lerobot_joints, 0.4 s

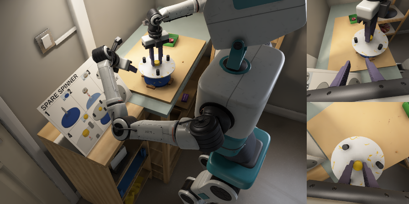R joints 108 33 -105 89 -75 86 85, 507 -171 983, 1 0 -100, -53 -85 0, 32. L joints 66 13 -37 77 -105 93 -34, 562 -14 1030, 8 -64 -77, -99 -13 0, 53. Torso joints 355. Base. Camera -70 655 1783, 40 -54 -74, -83 -55 -5
{"right_j1.pos": 108.3, "right_j2.pos": 33.4, "right_j3.pos": -105.1, "right_j4.pos": 88.6, "right_j5.pos": -75.2, "right_j6.pos": 85.7, "right_j7.pos": 84.8, "right_grip.pos": 25, "left_j1.pos": 65.6, "left_j2.pos": 12.9, "left_j3.pos": -36.6, "left_j4.pos": 77.3, "left_j5.pos": -104.9, "left_j6.pos": 93.3, "left_j7.pos": -34.4, "left_grip.pos": 42, "t1.pos": 355.0, "forward.pos": 0.0, "left.pos": 0.0, "turn_left.pos": 0.0}

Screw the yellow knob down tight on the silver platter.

{"right_j1.pos": 111.0, "right_j2.pos": 33.0, "right_j3.pos": -109.0, "right_j4.pos": 88.9, "right_j5.pos": -72.3, "right_j6.pos": 83.3, "right_j7.pos": 134.9, "right_grip.pos": 14, "left_j1.pos": 65.6, "left_j2.pos": 13.0, "left_j3.pos": -36.6, "left_j4.pos": 77.4, "left_j5.pos": -104.9, "left_j6.pos": 93.3, "left_j7.pos": -34.3, "left_grip.pos": 42, "t1.pos": 355.0, "forward.pos": 0.0, "left.pos": 0.0, "turn_left.pos": 0.0}
